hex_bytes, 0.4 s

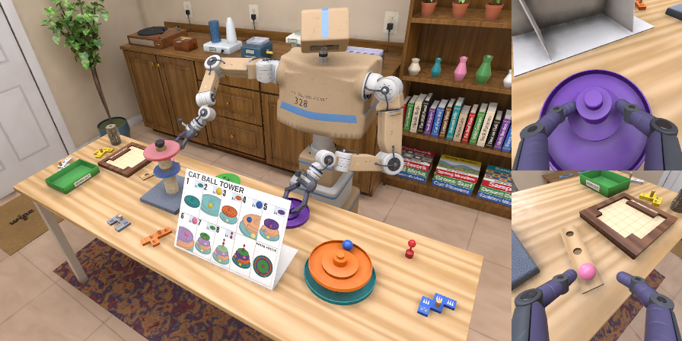R -474 913 1530, -75 63 -19, -24 0 97, 53, tips 0 -35 146, 0 35 147. L 55 956 1092, -66 62 -42, -53 0 85, 50, tips 0 33 146, 0 -34 146. Base. Camera 1754, -5 58 81, 100 8 0

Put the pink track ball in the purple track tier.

80080080080080080092E80080080080080080080A8007F8800800800C848007C880180081C808800800800
